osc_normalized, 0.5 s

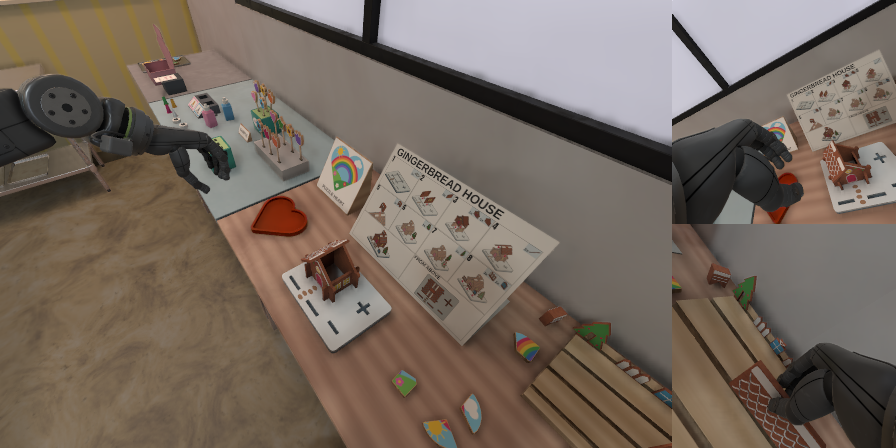R 213 -578 118, -6 -3 -100, 79 -61 -3, 3, tips 13 30 104, 18 46 106, 3 45 105, -11 41 103, -23 42 92. L 503 249 400, -2 -26 -97, -83 54 -13, 26, tips 13 -20 104, 18 -58 105, 3 -58 105, -11 -59 102, -23 -60 92. Base. Camera 132 6 703, 69 6 -72, 9 -100 0

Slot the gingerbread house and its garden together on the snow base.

[0.332, 0.448, 0.096, 0.066, 0.079, 0.335, 1.00, 0.000, 0.000, 0.000, 0.000, 0.000, 0.000, 0.000, 0.000, 0.000, 0.000, 0.000, 0.000, 0.000, 0.000, 0.000, 0.002, 0.001, -0.001, 0.000, 0.000, 0.000, 0.36, 0.000, 0.000, 0.000, 0.000, 0.000, 0.000, 0.000, 0.000, 0.000, 0.000, 0.000, 0.000, 0.000, 0.000, 0.000, 0.000, 0.000, 0.000]
